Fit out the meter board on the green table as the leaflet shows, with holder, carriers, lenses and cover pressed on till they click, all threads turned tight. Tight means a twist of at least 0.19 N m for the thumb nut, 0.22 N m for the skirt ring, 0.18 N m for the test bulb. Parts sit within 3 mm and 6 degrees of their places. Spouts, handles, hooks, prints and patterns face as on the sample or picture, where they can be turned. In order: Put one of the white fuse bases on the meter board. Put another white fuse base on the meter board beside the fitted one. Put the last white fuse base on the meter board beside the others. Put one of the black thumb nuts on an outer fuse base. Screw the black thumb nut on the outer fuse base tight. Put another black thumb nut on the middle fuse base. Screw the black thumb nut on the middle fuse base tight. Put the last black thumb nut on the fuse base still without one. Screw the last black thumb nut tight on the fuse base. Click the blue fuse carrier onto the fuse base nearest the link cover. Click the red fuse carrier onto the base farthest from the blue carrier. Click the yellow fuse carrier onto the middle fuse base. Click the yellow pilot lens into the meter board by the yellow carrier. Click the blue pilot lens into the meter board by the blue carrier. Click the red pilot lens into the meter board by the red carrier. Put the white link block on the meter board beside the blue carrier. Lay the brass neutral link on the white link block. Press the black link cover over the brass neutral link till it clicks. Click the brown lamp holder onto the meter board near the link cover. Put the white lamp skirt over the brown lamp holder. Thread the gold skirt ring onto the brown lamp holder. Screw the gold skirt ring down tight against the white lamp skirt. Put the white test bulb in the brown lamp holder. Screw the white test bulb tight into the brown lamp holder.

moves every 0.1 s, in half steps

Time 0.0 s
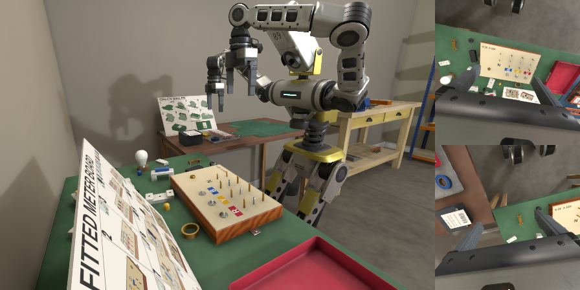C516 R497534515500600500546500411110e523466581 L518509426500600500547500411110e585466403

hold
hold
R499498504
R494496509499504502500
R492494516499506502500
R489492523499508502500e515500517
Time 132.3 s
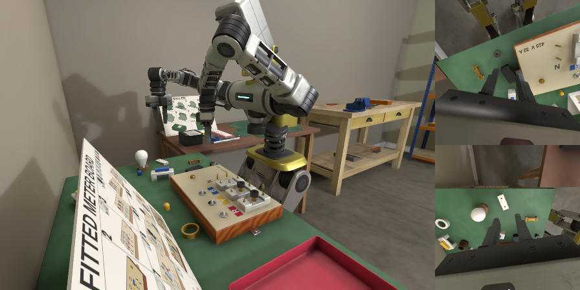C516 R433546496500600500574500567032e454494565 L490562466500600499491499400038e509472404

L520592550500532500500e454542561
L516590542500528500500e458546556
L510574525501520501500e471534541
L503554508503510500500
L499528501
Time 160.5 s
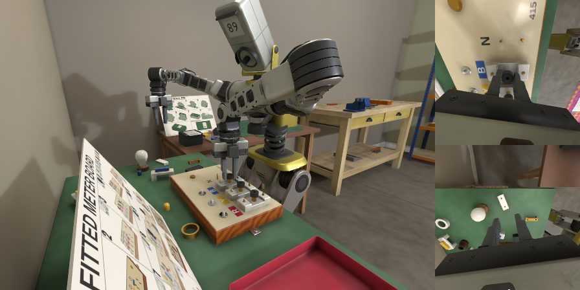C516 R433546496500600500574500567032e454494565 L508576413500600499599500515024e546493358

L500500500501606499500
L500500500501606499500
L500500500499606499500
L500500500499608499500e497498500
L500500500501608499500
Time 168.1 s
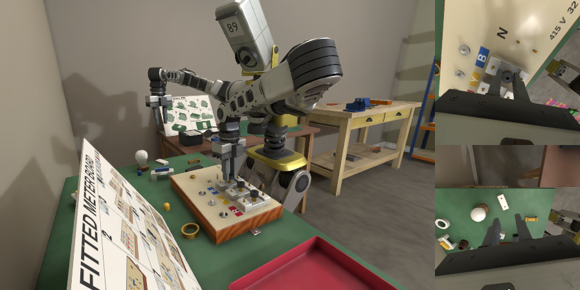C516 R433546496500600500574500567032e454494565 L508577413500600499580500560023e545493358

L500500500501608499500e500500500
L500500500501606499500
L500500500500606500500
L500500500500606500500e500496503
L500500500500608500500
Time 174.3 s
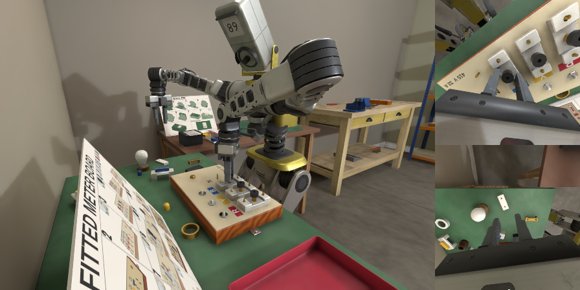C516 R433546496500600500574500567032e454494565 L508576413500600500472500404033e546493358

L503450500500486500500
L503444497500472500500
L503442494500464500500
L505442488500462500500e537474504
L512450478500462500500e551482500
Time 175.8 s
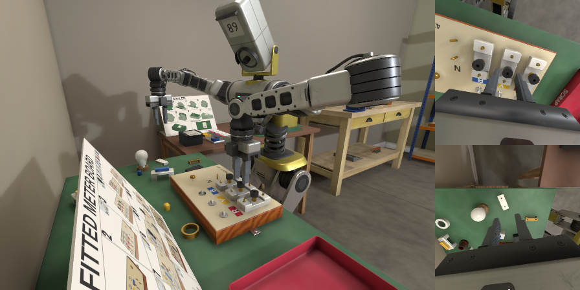C516 R433546496500600500574500567032e454494565 L517572398500600500555500417033e570501353

L500528500
L500516500
hold
hold
hold
L500500500500500500467
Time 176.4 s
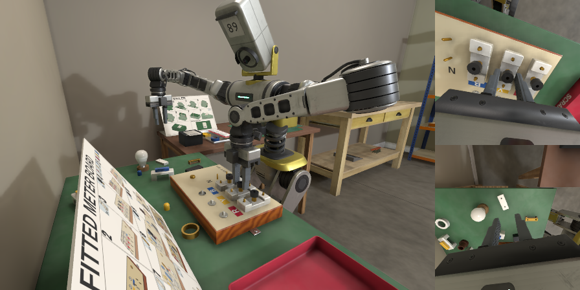C516 R433546496500600500574500567032e454494565 L517576398500600500556500417033e569502353

hold
hold
hold
L499500501500514500500
L499500501500538500500
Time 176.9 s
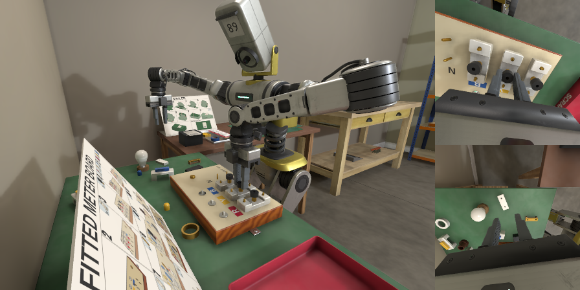C516 R433546496500600500574500567032e454494565 L517576398500600500553500415024e569502353

L499500501500556500500
L497500500501562501500
L499500501501558501500
L499500501500546500500
L500500500500532500500
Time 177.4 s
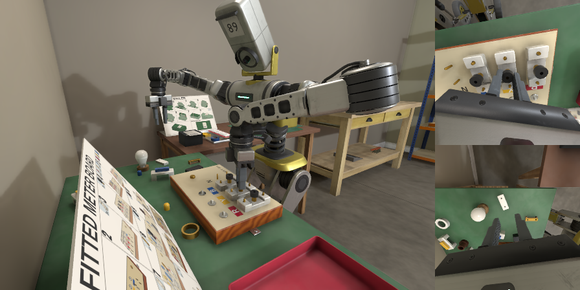C516 R433546496500600500574500567032e454494565 L516576398500600500510500401023e569503353

hold
L500500500500510500500
hold
hold
L500500500500504500510
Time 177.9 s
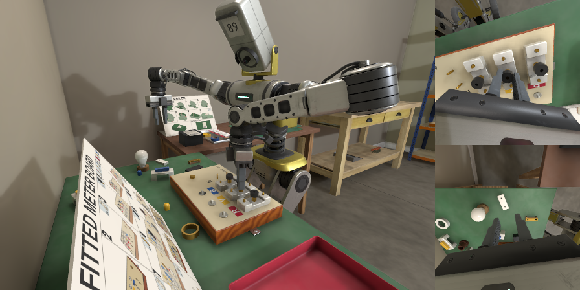C516 R433546496500600500574500567032e454494565 L516576398500600500504500400022e569503353

hold
hold
hold
hold
hold
L500480500e507484501
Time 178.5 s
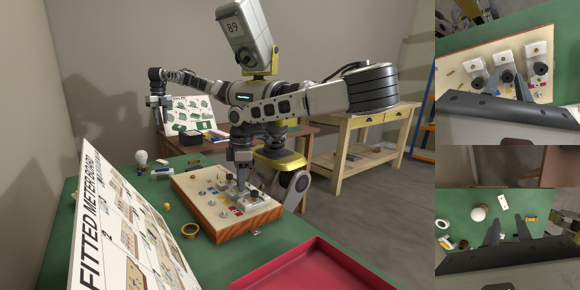C516 R433546496500600500574500567032e454494565 L516576398500600500502500400032e569503353

L496458504
L473442521500496500500
L445440537500494500500
L423454549500492500500
L413472561500492500500
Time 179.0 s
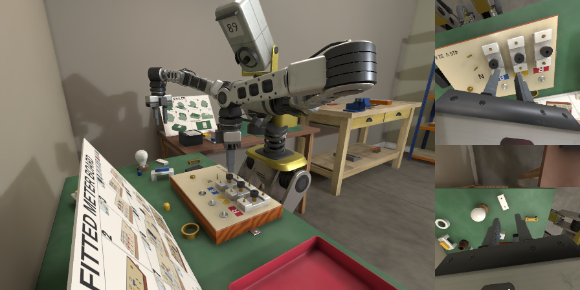C516 R433546496500600501574500567032e454494565 L506563405500600500506500400032e557493355

L409486566500492500500e378464544
L406492566501492501500e385472553
L406496566501492501500e395484557
L406498566501492501500e401494562
L407500565499492501500
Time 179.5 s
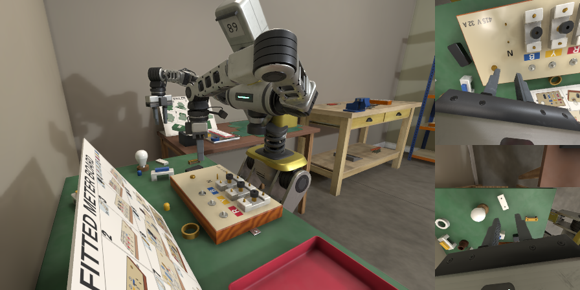C516 R433546496500600501574500567032e454494565 L482561423500600500513500401032e527487369

L406502563499492501500
L406506563501492501500
L404510565501492501500
L406516563500492503500
L407522562499494501500e438528587
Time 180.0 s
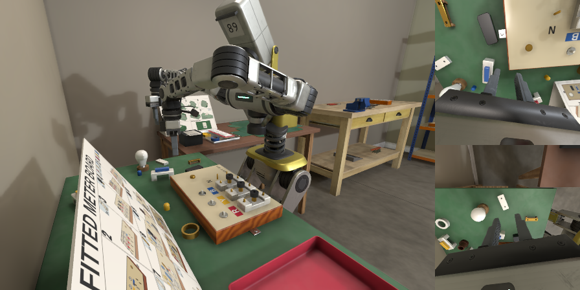C516 R433546496500600501574500567032e454494565 L457563440500600500521500402032e506492389

L417540554499494501500e448534585
L429556546500492503500e456546576
L456560525
L481550507
L496532496
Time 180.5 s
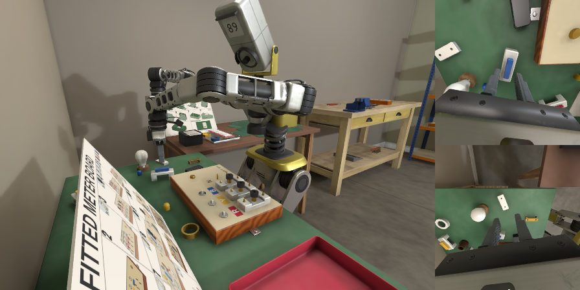C516 R433546496500600501574500567032e454494565 L442575451500600500525500403032e496502405

L500514497
hold
L500500497500498500500
hold
hold
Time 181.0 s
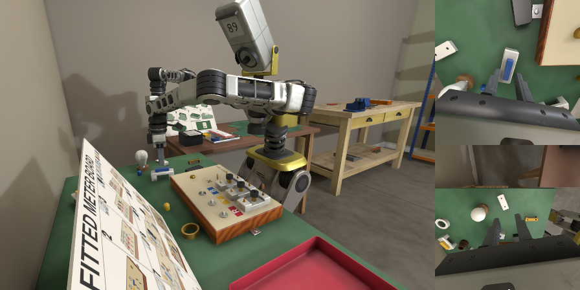C516 R433546496500600500574500567032e454494565 L442577450499600500526500403032e496503405

L500500500
hold
L500502500
L500508500
L500518500499500499500
L500526500
L500532500
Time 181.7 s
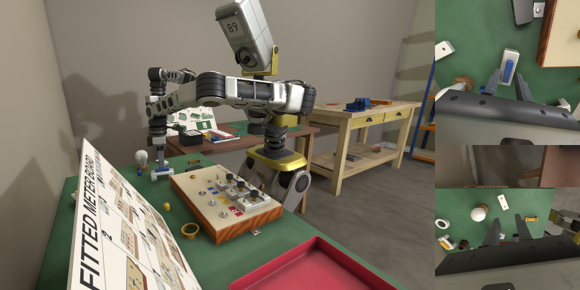C516 R433546496500600500574500567032e454494565 L442580450500600500526500403032e495505406

L499528499
L499518499
L500508500
hold
hold
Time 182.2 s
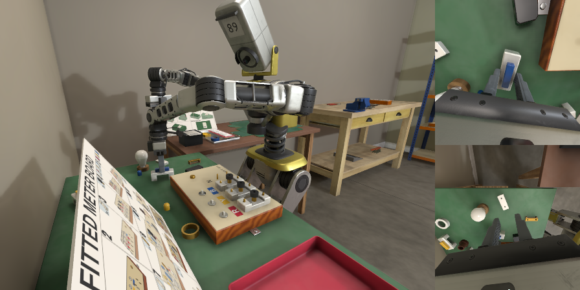C516 R433546496500600500574500567032e454494565 L442585450500600500526500403032e495507406

L500500500500500500468
hold
hold
hold
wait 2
L501480499
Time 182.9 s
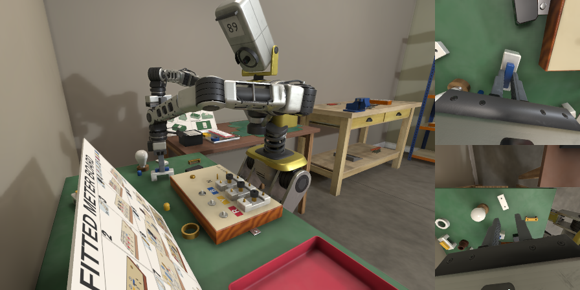C516 R433546496500600500574500567032e454494565 L442585450500600500526500403015e495507406

L507458495500498500500
L529438483500494500500
L555430469500492500500
L576436458500492500500
L585450453501492499500
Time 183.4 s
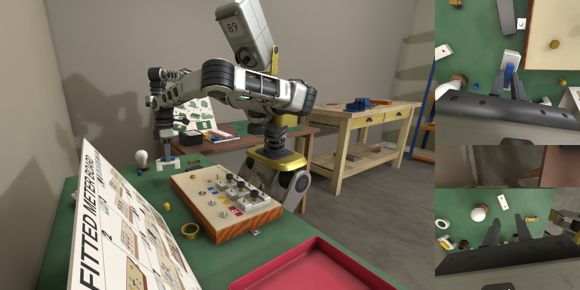C516 R433546496500600500574500567032e454494565 L452570444499600500531500405015e501496395

L591460450501490499500e560452427
L592464448500490497500e566454433
L595468448499490499500e570464434
L596472447499492499500e577470435
L595476445500492500500e583474437
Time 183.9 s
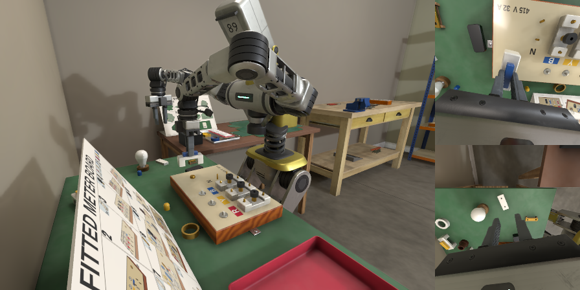C516 R433546496500600500574500567032e454494565 L477561431499600500538500408015e519485377

L595478445501490499500e590480441
L596480447500490497500
L596488447499490499500
L593504447499492499500
L584522452501492499500
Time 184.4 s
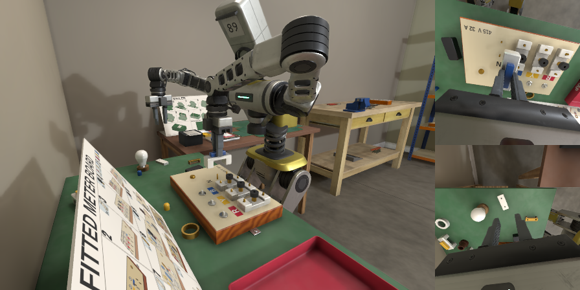C516 R433546496500600500574500567032e454494565 L501558417499600500546500411015e544484362

L554536470501494499500
L523542489499496499500
L504530498e490506499
L500512500e496498502
Le500498500
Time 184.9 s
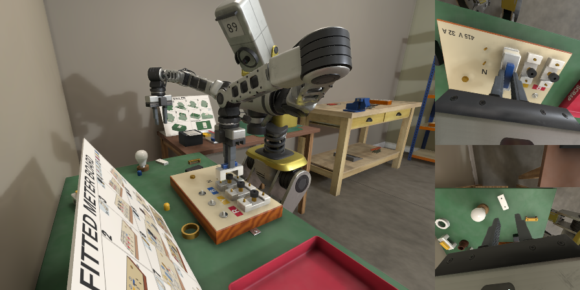C516 R433546496500600500574500567032e454494565 L508566413500600500549500413015e550488358

L500500500
hold
hold
hold
L500504500
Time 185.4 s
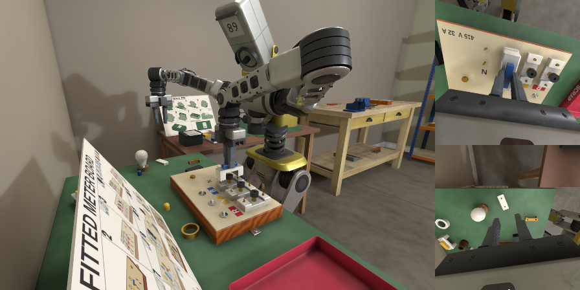C516 R433546496500600500574500567032e454494565 L508566413500600500549500413015e550488358

L499508499
L499510499
L500510500
L500512500
L500514500
